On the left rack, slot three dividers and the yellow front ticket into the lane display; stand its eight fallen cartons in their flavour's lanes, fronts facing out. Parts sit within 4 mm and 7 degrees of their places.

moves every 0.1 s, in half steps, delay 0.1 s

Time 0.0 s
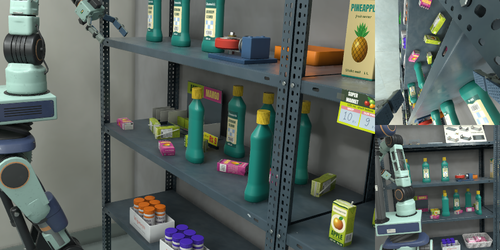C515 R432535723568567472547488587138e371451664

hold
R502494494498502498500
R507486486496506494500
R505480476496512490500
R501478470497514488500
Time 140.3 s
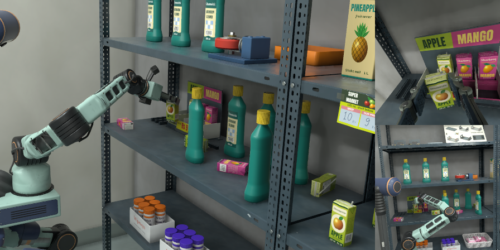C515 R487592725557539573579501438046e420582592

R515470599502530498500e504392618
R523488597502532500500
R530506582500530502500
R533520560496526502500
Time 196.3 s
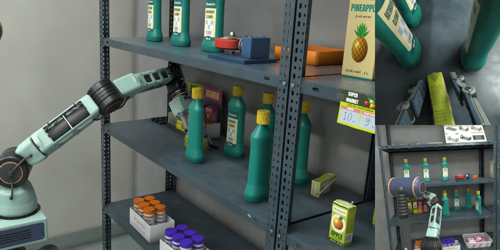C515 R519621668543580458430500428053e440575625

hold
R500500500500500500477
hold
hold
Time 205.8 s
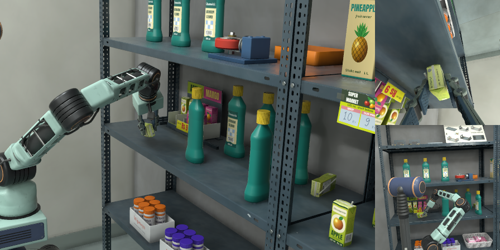C515 R469613682504583556413531461033e424568566

R508484510484500467500
R509484512481498469500
R511486511479496471500e472460541
R513486513479496471500e474464545
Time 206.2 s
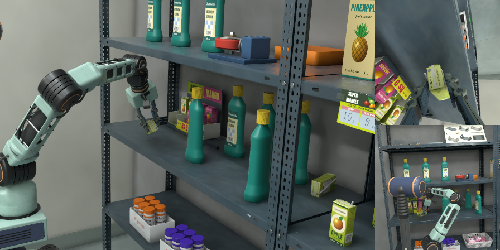C515 R471610684521586546422543455033e417558574

R513488513479496471500e470464549
R511488515477496471500e469464553
R513490513475496473500e471468555
R513490513475496473500e471472557
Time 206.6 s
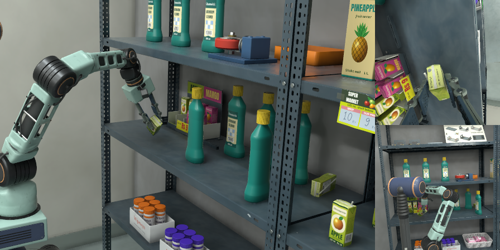C515 R474608687539587532433550445033e410550585

R513492513475496475500e471474557
R513494513475496475500e475478557
R513494515473496475500e479484557
R513496515473496475500
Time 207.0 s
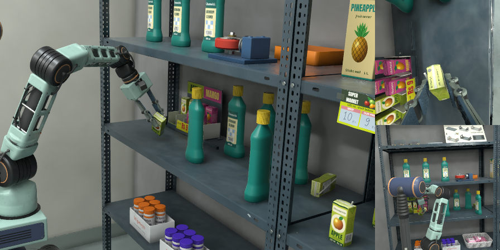C515 R477606691556581514446549431033e405546597

R513496515471496477500
R515498513471496479500
R515498517471496481500
R517500515469498482500
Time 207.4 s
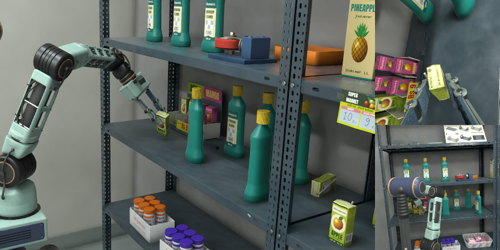C515 R480606693567574501455542422033e406546609

R519502517467498482500
R523502521467498486500
R525500521466500490500e551540569
R527502523466502498500
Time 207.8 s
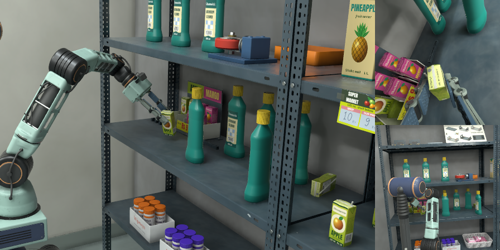C515 R485605697574565484459525412033e415552623

R529504523468504506500
R525510519473504515500
R519516515483502517500
R514514509491502516500
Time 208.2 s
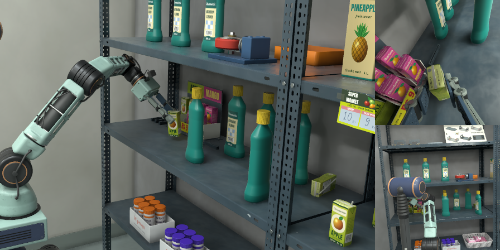C515 R491607702567567469455503411033e423563638

R508510504497500512500
R502510502
R500512500
R500510500
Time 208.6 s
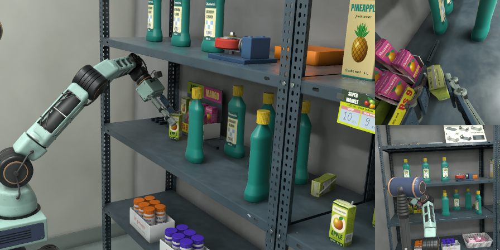C515 R492610702563570468455500411033e424565640

hold
hold
R500500500500500500540
R500500500500500500540
R500500500500500500540
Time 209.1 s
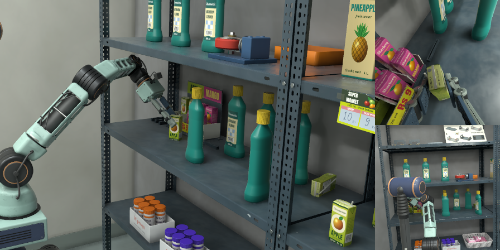C515 R492610702563570468455500411038e424565640

R498500502500500500533
hold
R500500500
hold
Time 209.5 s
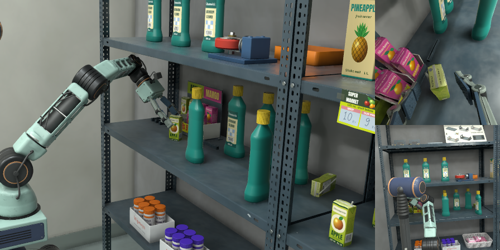C515 R492610702563570468455500411076e424565640

R500500498500494500500
R500498498502488498500
R502496498502480496500
R502496498502472496500e495470444
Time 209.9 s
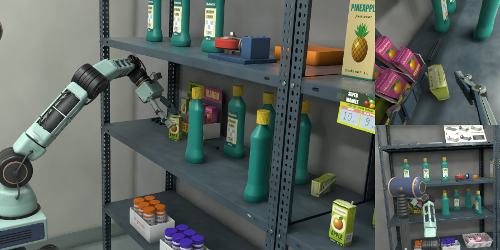C515 R492610702567569474463501407076e423562635

R500496498504466496500
R500496496506464496500
R500496498504464496500
R500496498504464496500
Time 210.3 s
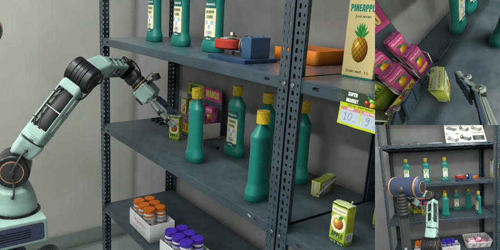C515 R492610701573568492485504401076e420554620

R500494498504462494500e473474431
R498494496504462494500
R500496496502464494500
R500494496502464494500
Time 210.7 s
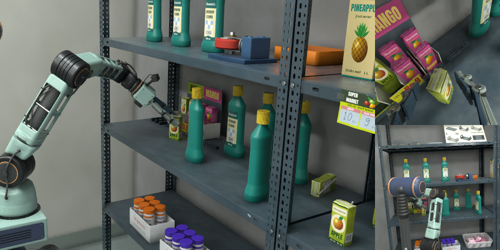C515 R492609701575564515513507401076e413549606

R500494496504462494500e481492437
R500494496504462492500
R500498496502464492500
R500498496502464492500e511518432
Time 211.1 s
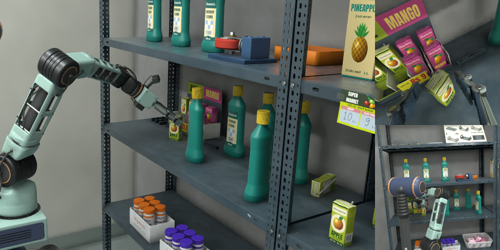C515 R492608700571559539544507410076e410548593

R500496494504464492500
R500496494502464492500
R500496494502464490500
R500496496502464490500
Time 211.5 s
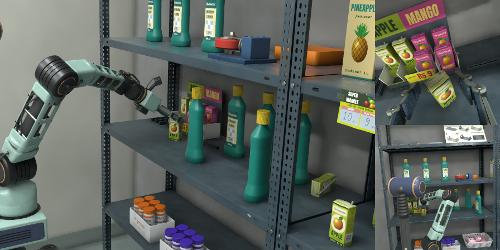C515 R492608699562555556564505424076e415555578

R500496494504464490500
R500498494504466492500e557580433
R500498494502468492500
R502500496500474492500
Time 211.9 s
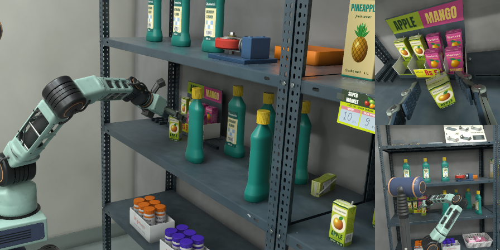C515 R491607698549549572582502443076e426571564

R500500498500482494500
R498500500500488496500
R500500498502492498500
hold
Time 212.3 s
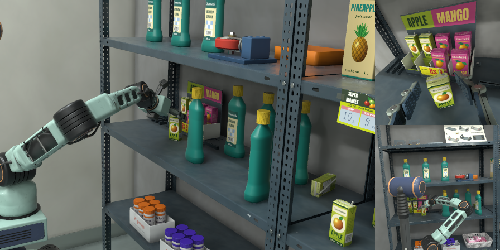C515 R491606698540547579589499455076e431580560

R500500500500500500500
hold
hold
R500504498
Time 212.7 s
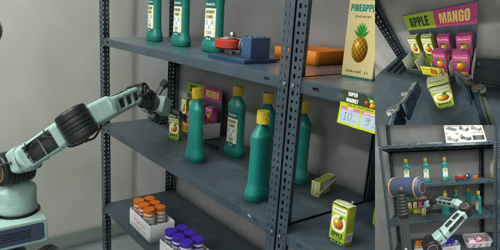C515 R491606698540547579589499455076e431580560

R500508496
hold
hold
hold
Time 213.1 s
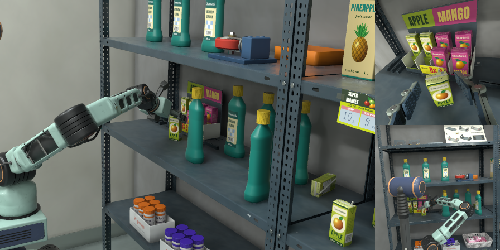C515 R491607697540547579589499455076e431580560

R500500500500500500468
hold
hold
hold
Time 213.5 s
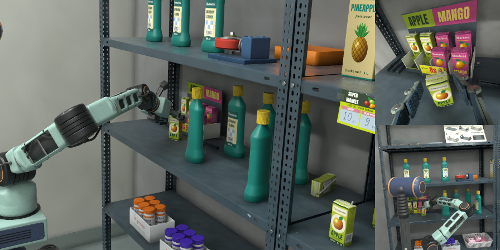C515 R491607697540547579589499455053e431580560

hold
hold
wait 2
R500488504500502500500
R500476510500504500500
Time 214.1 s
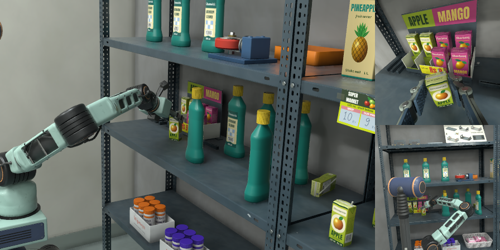C515 R491607697540547579589499455046e431579560

R495462526502508500500
R492454544504516500500e469428555
R489448568504524498500e448398588
R490446582506530498500e434388615
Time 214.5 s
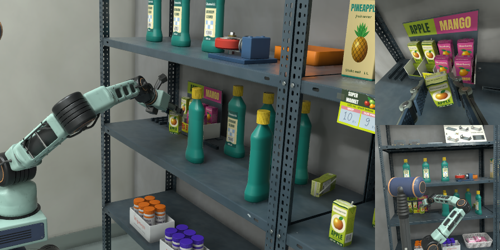C515 R490599704547546575585500447046e424565572

R490448590506534498500e434404629
R496458584506534498500e452436628
R508474574504532498500e478468613
R523492559500528498500e507496596
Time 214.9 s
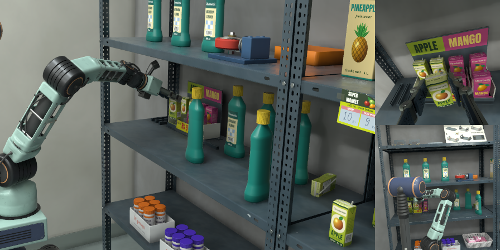C515 R490589725567542561567502426046e415551598

R532516544496524500500e528516577
R535534532494518504500
R527536521494512504500
R517528513496508504500
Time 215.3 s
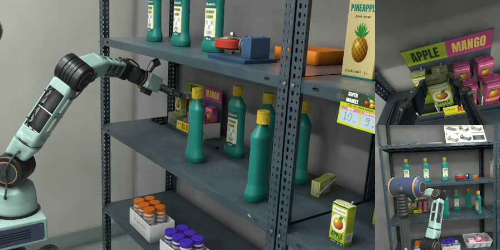C515 R496593732574545551557500418046e421555612

R508514506498504502500
hold
R500500498
hold
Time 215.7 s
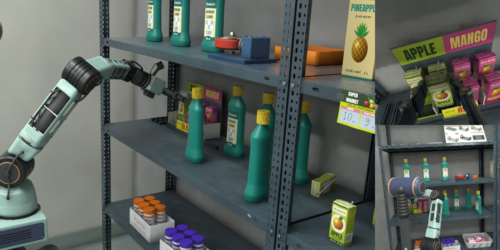C515 R497596733574547548554499416046e423556614

R500500500
R498502504496500498500
R500506504494500494500
R500510504494500494500
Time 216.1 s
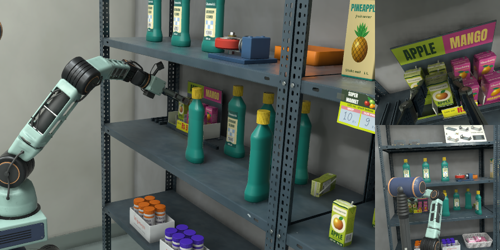C515 R497596733575547547555497416046e423556616

R500516502496500496500
R498524504
R500528500
R500526500
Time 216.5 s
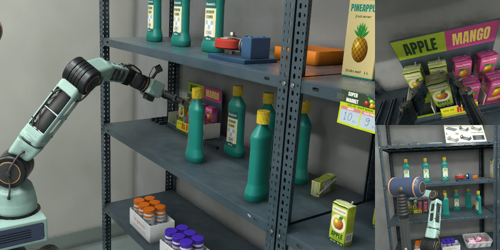C515 R497600734576546546554494416046e423557617

R500522500
R500518500498500500500
R500514498
R498508500
